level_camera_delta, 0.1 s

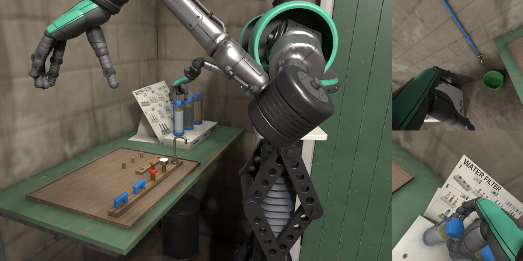R -84 323 1511, 1 100 0, -92 1 40, 46, tips 15 16 124, 24 77 125, 6 78 126, -9 39 63, -21 38 57. L -203 80 536, 0 100 0, 100 0 -8, 96, tips 15 12 123, 21 -106 124, 4 -106 125, -13 -107 122, -28 -104 102. Base. Camera 542, 0 30 95, 100 -1 0

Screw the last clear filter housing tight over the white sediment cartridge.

R499499501499448501501t500500500i500500500m500500500r500500502l500500501 L499500500 B500500500
